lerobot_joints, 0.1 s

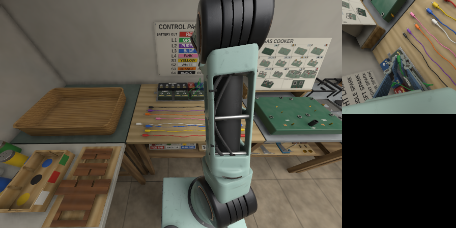R joints -17 27 -22 89 -25 59 -54, 587 -140 167, 13 -52 -84, -87 35 -35, 12. Torso joints 293. Base. Camera -3 135 565, 65 0 -76, -1 -100 0
{"j1.pos": -16.9, "j2.pos": 27.3, "j3.pos": -22.3, "j4.pos": 88.6, "j5.pos": -25.0, "j6.pos": 58.7, "j7.pos": -53.9, "grip.pos": 9, "t1.pos": 292.5, "forward.pos": 0.0, "left.pos": 0.0, "turn_left.pos": 0.0}

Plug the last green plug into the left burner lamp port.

{"j1.pos": -17.9, "j2.pos": 26.0, "j3.pos": -21.2, "j4.pos": 86.8, "j5.pos": -20.2, "j6.pos": 60.5, "j7.pos": -48.0, "grip.pos": 0, "t1.pos": 292.5, "forward.pos": 0.0, "left.pos": 0.0, "turn_left.pos": 0.0}
